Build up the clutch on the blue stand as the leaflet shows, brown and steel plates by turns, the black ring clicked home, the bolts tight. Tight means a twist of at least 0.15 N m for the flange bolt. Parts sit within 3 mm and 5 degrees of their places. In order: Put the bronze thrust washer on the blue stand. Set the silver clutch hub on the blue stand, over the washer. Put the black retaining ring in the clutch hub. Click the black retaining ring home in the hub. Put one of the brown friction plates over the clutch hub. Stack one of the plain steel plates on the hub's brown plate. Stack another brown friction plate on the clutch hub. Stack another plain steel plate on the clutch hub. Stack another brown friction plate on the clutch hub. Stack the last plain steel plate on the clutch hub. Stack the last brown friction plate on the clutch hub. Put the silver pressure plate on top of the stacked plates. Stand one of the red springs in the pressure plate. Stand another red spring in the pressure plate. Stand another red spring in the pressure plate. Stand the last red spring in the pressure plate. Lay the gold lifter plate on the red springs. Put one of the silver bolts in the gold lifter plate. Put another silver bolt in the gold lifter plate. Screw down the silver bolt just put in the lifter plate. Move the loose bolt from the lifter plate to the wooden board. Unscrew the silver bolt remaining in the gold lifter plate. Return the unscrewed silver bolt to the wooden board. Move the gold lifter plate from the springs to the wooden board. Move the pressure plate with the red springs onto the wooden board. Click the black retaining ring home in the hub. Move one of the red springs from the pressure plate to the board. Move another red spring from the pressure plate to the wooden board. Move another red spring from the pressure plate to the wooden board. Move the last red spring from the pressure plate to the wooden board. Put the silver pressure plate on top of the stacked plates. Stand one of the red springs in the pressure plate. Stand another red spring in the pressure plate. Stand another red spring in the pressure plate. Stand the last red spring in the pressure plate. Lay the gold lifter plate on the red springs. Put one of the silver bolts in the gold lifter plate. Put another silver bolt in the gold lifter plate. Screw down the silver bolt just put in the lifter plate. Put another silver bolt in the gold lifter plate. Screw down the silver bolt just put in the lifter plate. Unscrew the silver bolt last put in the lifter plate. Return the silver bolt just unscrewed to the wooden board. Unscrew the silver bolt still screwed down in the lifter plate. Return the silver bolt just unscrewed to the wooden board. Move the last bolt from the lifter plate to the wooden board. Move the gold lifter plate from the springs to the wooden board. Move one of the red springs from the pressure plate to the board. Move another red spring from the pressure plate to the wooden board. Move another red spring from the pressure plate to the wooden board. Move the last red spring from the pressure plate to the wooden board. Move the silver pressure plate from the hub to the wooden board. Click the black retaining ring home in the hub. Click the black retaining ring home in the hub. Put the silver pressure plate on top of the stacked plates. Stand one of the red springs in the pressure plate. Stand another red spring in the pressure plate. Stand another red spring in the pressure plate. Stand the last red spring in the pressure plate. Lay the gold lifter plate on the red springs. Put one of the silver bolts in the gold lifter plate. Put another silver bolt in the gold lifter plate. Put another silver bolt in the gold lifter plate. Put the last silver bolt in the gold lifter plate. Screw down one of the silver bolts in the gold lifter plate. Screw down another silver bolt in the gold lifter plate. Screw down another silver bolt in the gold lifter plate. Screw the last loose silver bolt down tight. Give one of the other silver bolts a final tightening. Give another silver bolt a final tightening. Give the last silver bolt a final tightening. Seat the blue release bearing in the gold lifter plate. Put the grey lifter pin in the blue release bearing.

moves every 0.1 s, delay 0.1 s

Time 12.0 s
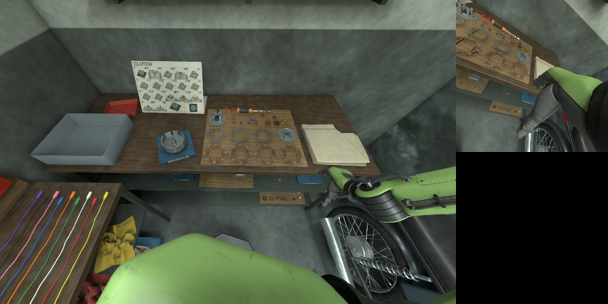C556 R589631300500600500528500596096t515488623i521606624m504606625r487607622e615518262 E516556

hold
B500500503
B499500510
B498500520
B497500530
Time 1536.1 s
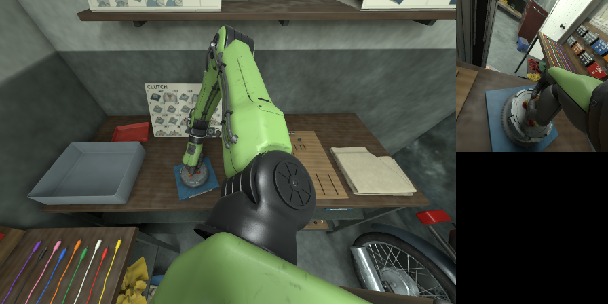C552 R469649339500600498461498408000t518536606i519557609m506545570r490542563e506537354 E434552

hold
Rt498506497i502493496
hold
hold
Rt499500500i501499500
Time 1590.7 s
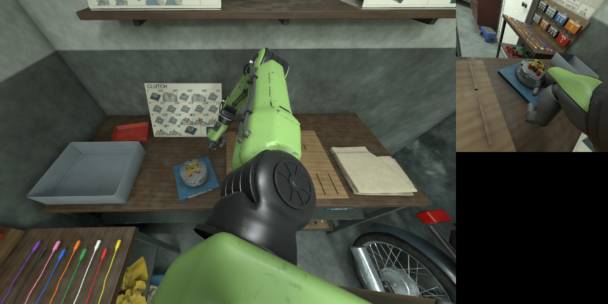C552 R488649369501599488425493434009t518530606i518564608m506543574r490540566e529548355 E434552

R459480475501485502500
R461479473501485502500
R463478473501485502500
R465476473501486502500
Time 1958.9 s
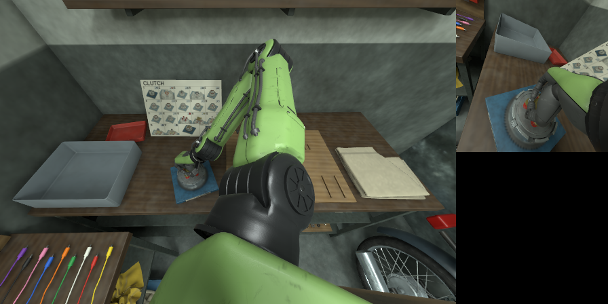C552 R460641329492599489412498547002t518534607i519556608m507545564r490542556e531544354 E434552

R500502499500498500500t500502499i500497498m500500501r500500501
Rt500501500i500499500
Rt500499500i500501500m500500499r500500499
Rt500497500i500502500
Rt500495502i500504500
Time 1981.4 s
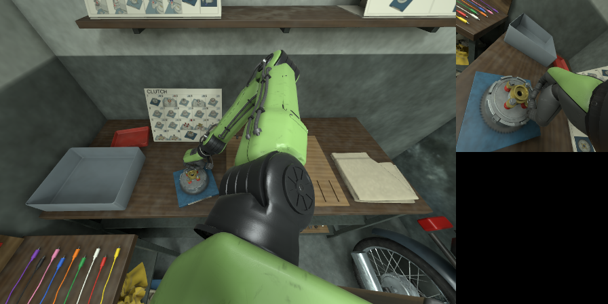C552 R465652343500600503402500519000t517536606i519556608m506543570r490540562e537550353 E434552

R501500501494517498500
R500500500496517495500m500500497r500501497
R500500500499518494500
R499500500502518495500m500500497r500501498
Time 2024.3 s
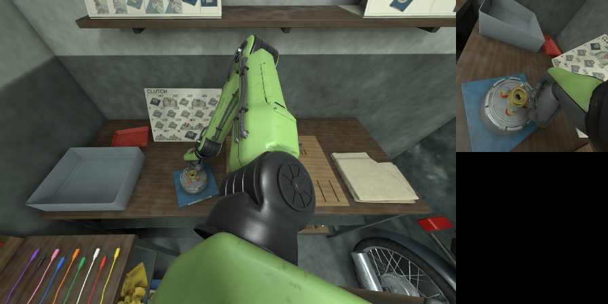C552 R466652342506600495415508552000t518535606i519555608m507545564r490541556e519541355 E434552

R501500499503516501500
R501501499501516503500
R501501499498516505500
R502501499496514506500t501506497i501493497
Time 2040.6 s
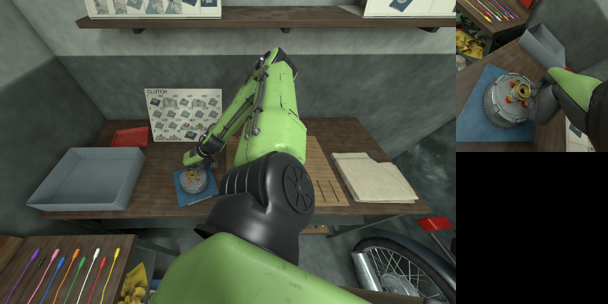C552 R466652342501599511400501497001t517535607i518558609m506543574r490540566e535548354 E434552

Rt500497499i501494499
Rt500500498i500497497
Rt501504497i501495496m500500497r500500497
Rt501507496i501493494
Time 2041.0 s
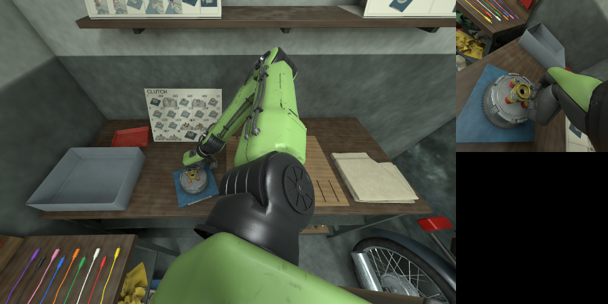C552 R465652342501599511400501497000t517534606i519555609m506543574r490540566e535548354 E434552

Ri502493496m500500497r500500497
Rt501507496i502491495m500500497r500500497
R500500499500501500500t501507497m500500497r500500497
R500500499497506501500t500507497m500500497r500500497
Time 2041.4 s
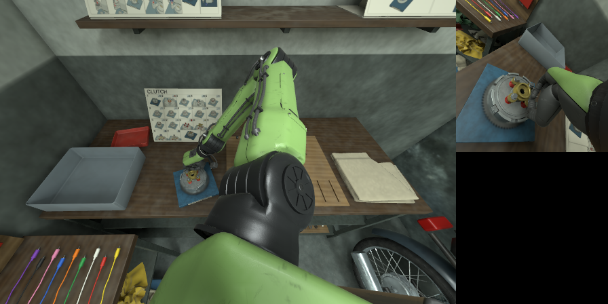C552 R466652342501599511400502497000t518535606i519556608m506544570r490541562e535548354 E434552

R501500500495512501500m500500497r500500497
R501500500494515501500
R501500500493516502500m500500497r500501497
R501501500493516501500
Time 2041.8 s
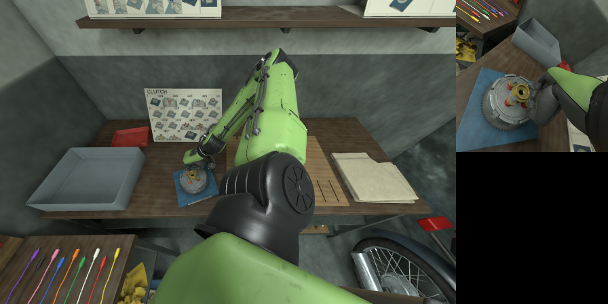C552 R466652342501600505401501512000t518535606i519556608m506544567r490541558e536549354 E434552

R501501500493515499500m500500497
R501500500495515497500m500501498r500501499
R501500500497516495500
R501500499500516495500
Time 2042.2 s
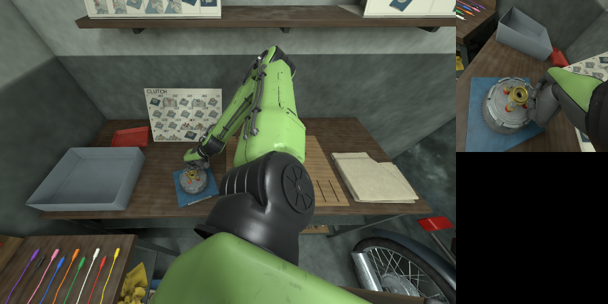C552 R466652342502600495406503534000t518535606i519555608m506544563r490542556e532547354 E434552

R501500499502516496500
R501500499503516497500
R501500499504516499500
R501500499503515501500
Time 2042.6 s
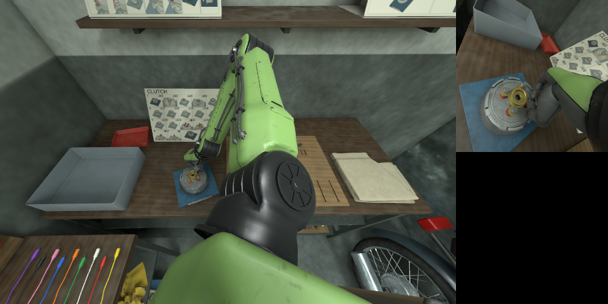C552 R466652342506600495417508556000t518535607i519555608m506545563r490542556e516541355 E434552

R501500499502515503500
R501501499500515504500
R501501499497515506500
R502501499494515507500
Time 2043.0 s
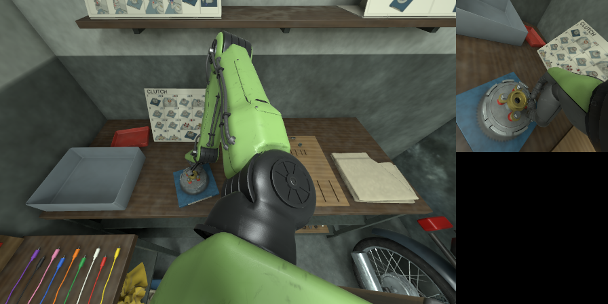C552 R466652342502600497432504574000t518535606i519555608m506545563r490542556e504540354 E434552

R502501499494514506500t501506497i501494497r500501500
R501501499496509504500t500502499i500498499r500501500
Rt500499500i500501500r500499500
Rt500497500i500502500r500499500
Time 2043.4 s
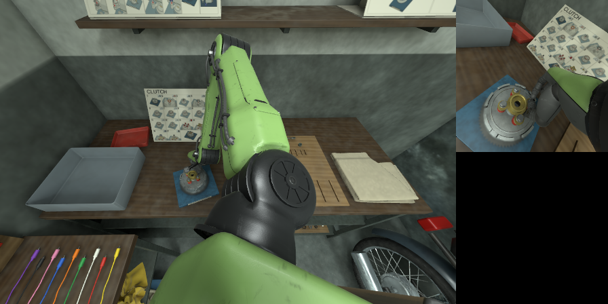C552 R466653342492599490447504585000t518535606i519555608m506545563r490543556e504540354 E434552

Rt500495501i500504500
Rt500497500
Rt500499500i499504500m500500501r500500501
Rt500501500m500499505r500499505
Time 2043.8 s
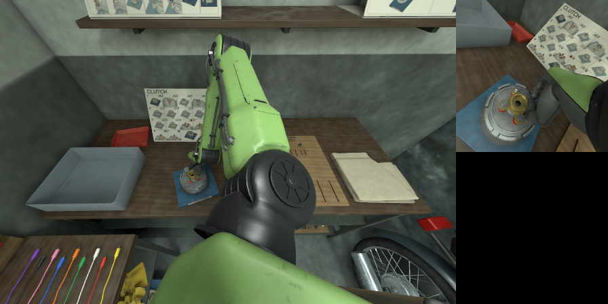C552 R466653342492599490448505585005t518531607i519559608m506545563r490542556e505541354 E434552

Rt500501500m500498507r500498507
Rm500499507r500498506
Rm500500506r500499505
Rm500501504
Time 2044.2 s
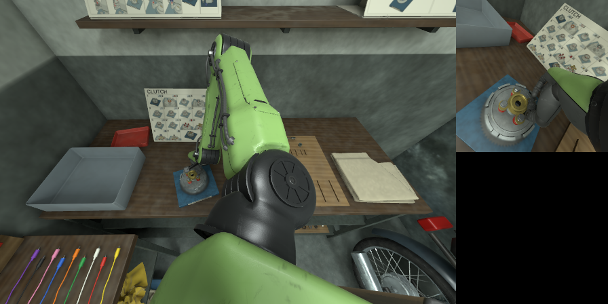C552 R466653342492599490448505585005t518532607i518561608m506543570r490540562e505541354 E434552

Rr500500502
R500500500501499500500
R500500500502496498500m500500501
R500500500503493497500r500500501
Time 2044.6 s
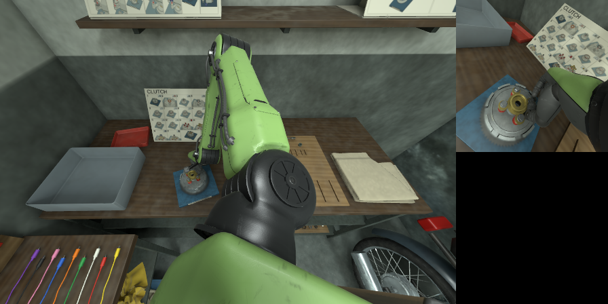C552 R466653342492599490447504585005t518532607i518562608m506544573r490540565e504540354 E434552

R499499500503491496500
R499499500504490496500
R499499499504488495500
R499500499503485494500
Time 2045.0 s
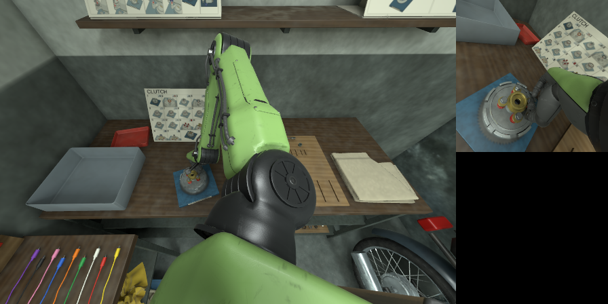C552 R466653342499600495437504578005t518532607i518562608m506544574r490540566e504540354 E434552

R499500500501483495500
R500500501498482497500
R500500501496482500500
R500500500496483502500
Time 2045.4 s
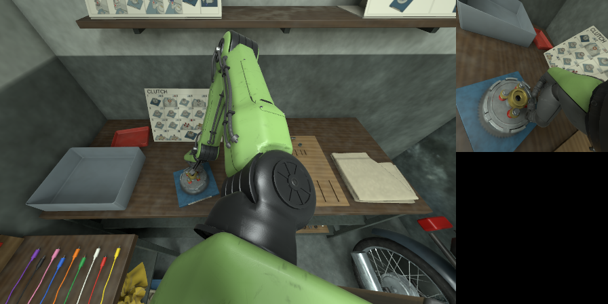C552 R466653343507600497421508560005t518532607i518562608m506544574r490540566e511540355 E434552

R500500500497483504500
R499500499499482506500
R499500499502482506500
R500500499504483505500
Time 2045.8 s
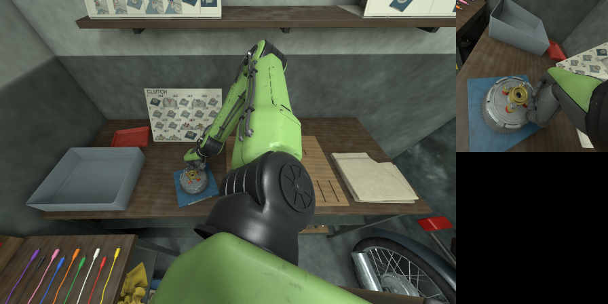C552 R466653342503600494407505537005t518532607i518562608m506544574r490540566e530546355 E434552

R500500499506483502500
R499500499507483500500
R499500499508483499500
R499500499507484498500
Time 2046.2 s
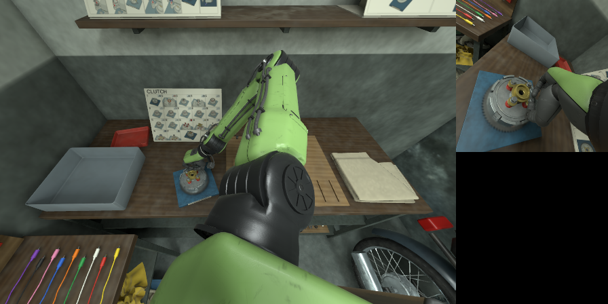C552 R465653342500600503401500512005t518532607i518562608m506544574r490540566e536550353 E434552

R500499499504490499500
hold
R500500500
Rt500504500i500495500
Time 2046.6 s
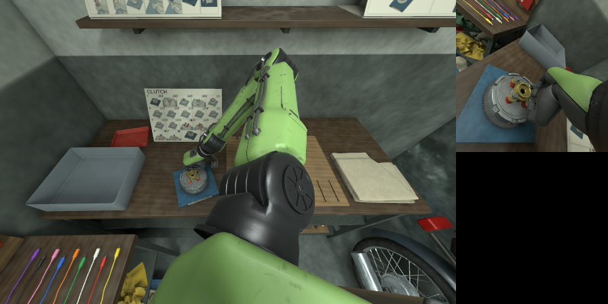C552 R466653342500600510400501496005t518532607i518562608m506544574r490540566e536549354 E434552

Rt500505500
Ri500494500
Ri501494500
Rt500497499i500499499
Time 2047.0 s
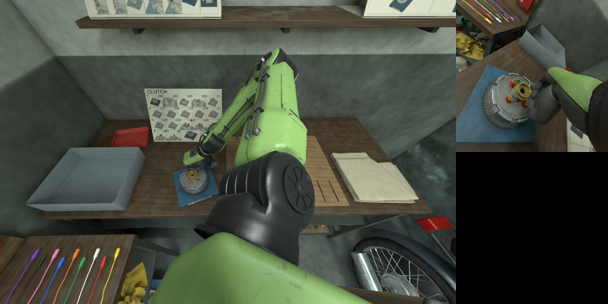C552 R466653342500600509400501497000t517536607i518557609m506544574r490540566e535549354 E434552

Rt501500498i501497497m500500499r500501499
Rt501502498i501496497m500500497r500500498
Rt500504498i501495497r500500497
R500500500500501500500i501494497m500500497r500500497
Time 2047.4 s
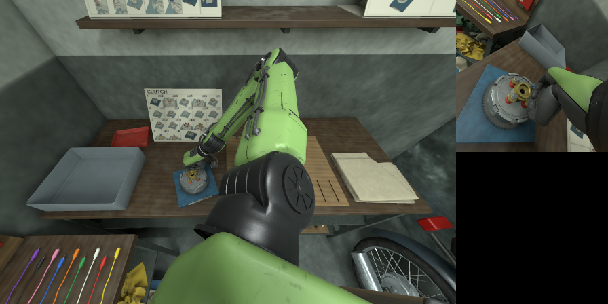C552 R466653342500600509400501497000t518535606i519556608m506544573r490540565e536549354 E434552

R500500500497507500500t500505498i501493497m500500497r500500497
R501500500495513501500t500506498m500500497r500500497
R501500501493515502500t501507497i501492496m500500497r500500497
R501500501493516502500m500500497r500500497
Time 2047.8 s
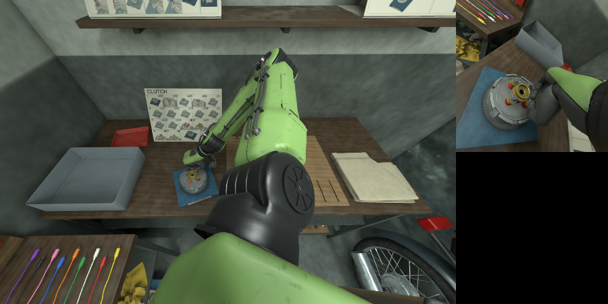C552 R465652342501600506400500506000t518535606i519555608m506544569r490540561e536549354 E434552

R502501501493516500500t501508496m500500497r500501497
R501500500494516498500
R501500500496516495500m500500497r500501498
R501500500499516494500
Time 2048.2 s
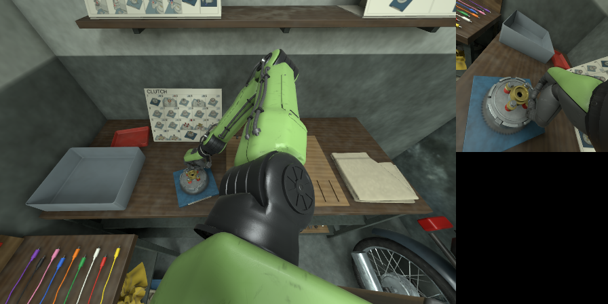C552 R466652342500600495405502530000t518535606i519555608m506544566r490541558e535549354 E434552

R501500500501516494500
R501500500503516496500m500501499r499501499
R501499500503516498500
R501500499503516500500
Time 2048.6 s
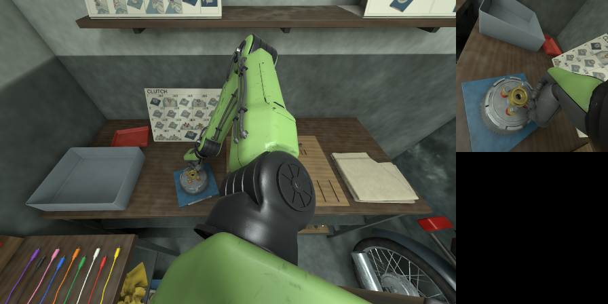C552 R466652343507600495415508552000t518535606i519555608m506544563r490542557e519541355 E434552

R501500499503516502500
R501500499501516504500
R502500500498516505500
R502500500496515506500t500506497i501494497r500501500
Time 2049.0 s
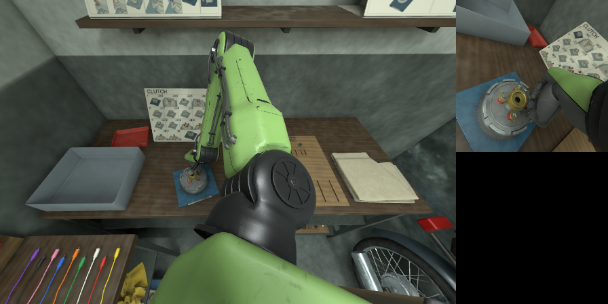C552 R466652343503600497430504571000t518535606i519555608m506545563r489542556e506539354 E434552

R502500500497509504500t500502499i500498499r500501500
Rt500499500i500501500r500499500
Rt500497500i500502500r500499500
R500500499500500500500t500495501i499504500
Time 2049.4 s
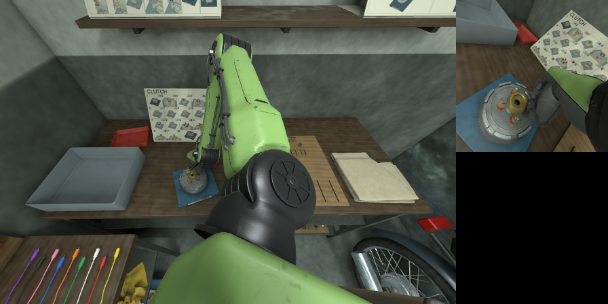C552 R466652342497600493441503580000t518535606i519556608m506545563r489543556e505540354 E434552

Rt500497500
Rt500499500i499504500m500499503r500499503
Rt500501500m500499507r501499505
Rm500498507r501499507
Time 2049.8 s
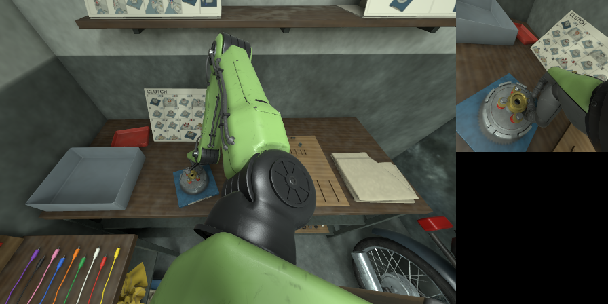C552 R466652342497600493441503580006t518531606i518560608m506544563r489542556e505540354 E434552

Rm500500506r500499506
Rm500500505r500499505
Ri500500499m500501503r500500503
Rm500500502
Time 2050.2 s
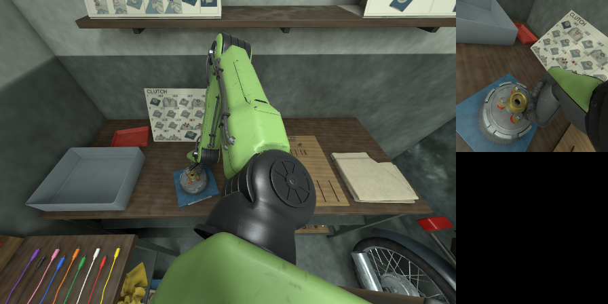C552 R466652342497600493441503580005t518532607i518562609m507543572r490540564e505540354 E434552

R500500500500499500500m500500501
R499500500502493497500
R499500500504487494500
R499499500503484494500
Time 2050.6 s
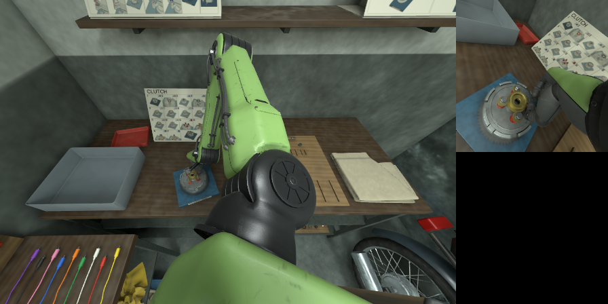C552 R466652342499600494437504578005t518532607i518562608m507543574r490540566e505540354 E434552

R499499500500484496500
R500500500498484498500
R500500500497484499500
R499500500497484501500
